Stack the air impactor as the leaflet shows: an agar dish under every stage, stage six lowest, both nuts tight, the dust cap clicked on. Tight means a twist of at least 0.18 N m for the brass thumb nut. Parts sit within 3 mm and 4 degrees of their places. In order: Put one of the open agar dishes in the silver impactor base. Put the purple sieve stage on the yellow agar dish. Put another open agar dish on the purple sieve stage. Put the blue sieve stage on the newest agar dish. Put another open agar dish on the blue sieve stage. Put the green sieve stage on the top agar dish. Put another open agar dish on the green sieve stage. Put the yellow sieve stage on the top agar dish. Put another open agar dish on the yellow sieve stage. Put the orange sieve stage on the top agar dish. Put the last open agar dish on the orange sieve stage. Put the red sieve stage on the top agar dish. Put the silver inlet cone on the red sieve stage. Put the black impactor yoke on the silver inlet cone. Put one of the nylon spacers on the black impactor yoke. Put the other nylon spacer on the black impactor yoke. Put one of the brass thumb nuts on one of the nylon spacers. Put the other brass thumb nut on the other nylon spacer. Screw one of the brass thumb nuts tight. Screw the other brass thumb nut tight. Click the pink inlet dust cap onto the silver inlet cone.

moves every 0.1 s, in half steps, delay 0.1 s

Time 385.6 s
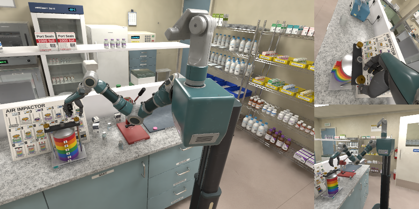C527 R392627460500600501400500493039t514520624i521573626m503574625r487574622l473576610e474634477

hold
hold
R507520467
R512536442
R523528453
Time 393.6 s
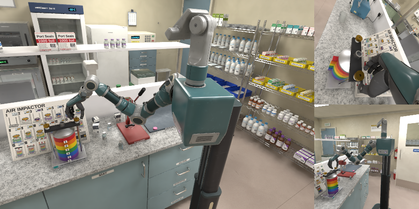C527 R389633462501600500400501493039t513518625i521572625m504572625r487574621l473576610e476635478

R520498439t502502500i500501500
R537498447t504506499
R541498472
R537498497t500501500
R520498520
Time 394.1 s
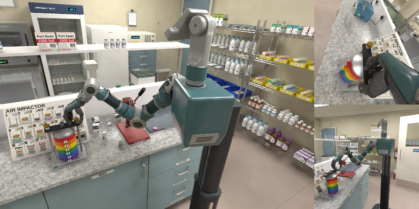C527 R396633452500600500400500493037t515521624i521573625m504573625r487576622l473576610e479638475

R508500532
R502500541r500494500
R502498544r500493500
R502498547
R498500540m499493499r500499500
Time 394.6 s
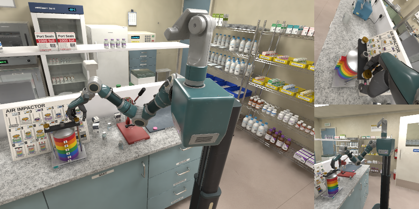C527 R396633460500600500400500492042t515521624i522576625m504578626r487573622l473576610e481638479

R475500520i499495500r500501500
R455500495i499493500m500499500r500502500
R464498462i500497500
R491498444i500499500m500501500
R518498459i500501500m500501500
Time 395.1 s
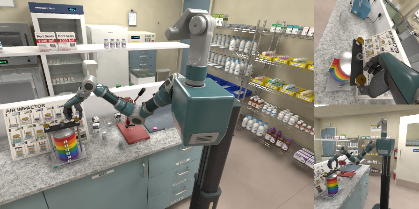C527 R389633461501600500400501493041t511516624i521572625m504572625r487574622l473576610e476635478

R531500485t505506500
R523500514t502503500
R510500524
R503500517
Rt500499500
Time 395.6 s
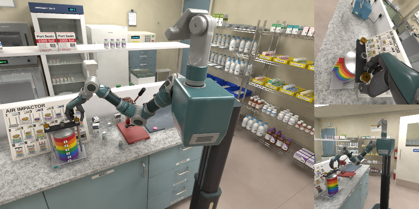C527 R393634460500600500400500493037t515521625i521573625m504573625r487574622l473576610e479637478

hold
hold
hold
R505496469
R509496445
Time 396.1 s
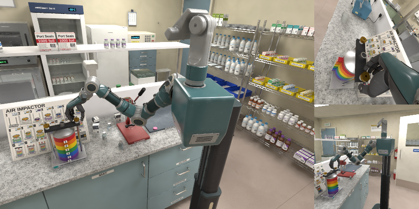C527 R393634460500600500400501493038t515520625i521573625m504573625r487574622l473576610e479637479

R518496456
R525498488e510510496
R519498515
R508500530
R503500537r500495499
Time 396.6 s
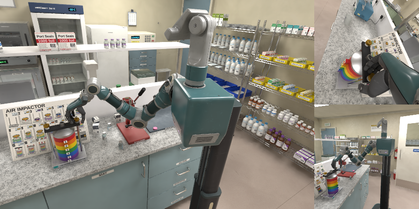C527 R396633455500600500400500493038t515520625i521573625m504574625r488578622l473576610e479639476

R502498538r500495499
R501498542m500495499
R495498540m500494499r500500501
R478500520r500501500
R460500495i499494499
